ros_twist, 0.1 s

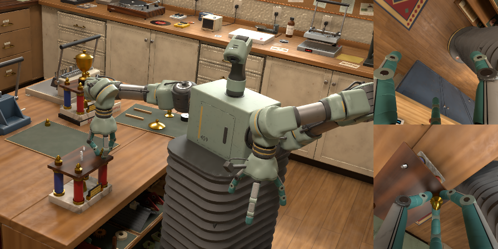R 359 -296 167, 1 0 -100, -61 79 -1, 20, tips 0 -17 146, 17 8 146, -17 10 146. L 327 364 302, 0 0 -100, 0 -100 0, 142, tips 0 82 147, 71 -41 147, -71 -41 147. Base. Camera 1268 1001 1019, -65 -64 -41, -73 68 9

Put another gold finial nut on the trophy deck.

right_twist: {linear: {x: -0.002, y: 0.003, z: -0.010}, angular: {x: 0.08, y: -0.04, z: -2.23}}
right_gripper: {position: 0.005}
right_thumb: {thumb_x: 0.000, thumb_y: 0.000, thumb_z: 0.000}
right_index: {index_x: 0.000, index_y: 0.000, index_z: 0.000}
right_middle: {middle_x: 0.000, middle_y: 0.000, middle_z: 0.000}
left_twist: {linear: {x: 0.000, y: 0.000, z: 0.000}, angular: {x: 0.00, y: 0.00, z: 0.00}}
left_gripper: {position: 0.142}
left_thumb: {thumb_x: 0.000, thumb_y: 0.000, thumb_z: 0.000}
left_index: {index_x: 0.000, index_y: 0.000, index_z: 0.000}
left_middle: {middle_x: 0.000, middle_y: 0.000, middle_z: 0.000}
cmd_vel: {linear: {x: 0.000, y: 0.000}, angular: {z: 0.00}}
